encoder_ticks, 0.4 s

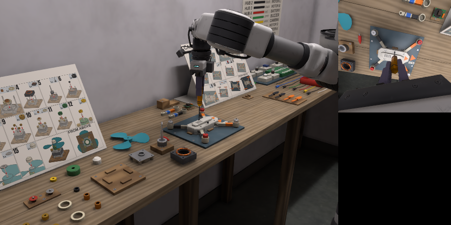R joints -67 109 90 114 72 82 -70, 680 61 147, 0 0 -100, 40 -91 0, 17. Torso joints 606. Base. Camera -33 947 504, 65 -67 -36, -71 -70 0
1291,3293,3068,3346,2870,2985,1248,17,606,0,0,2048

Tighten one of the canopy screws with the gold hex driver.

1290,3281,3055,3345,2877,3002,614,8,606,0,0,2048
